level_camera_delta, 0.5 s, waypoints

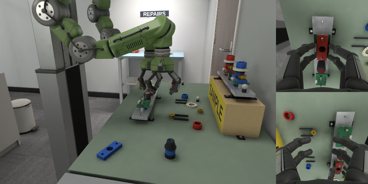R 98 258 738, 3 100 -1, -98 3 20, 53, tips 19 -35 134, 18 34 134, -18 34 134, -18 -35 134. L 56 288 917, 0 100 1, 98 1 -21, 35, tips 19 26 146, 18 -25 147, -18 -26 146, -18 25 146. Base. Camera 366, -1 33 95, 100 2 0

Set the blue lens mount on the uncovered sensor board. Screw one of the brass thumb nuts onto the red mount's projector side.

R500492500500500500501t500500500i500500501m500500500r500500500 L500471501500500500503t500501500i500498499m500499500r500501500 B500500500
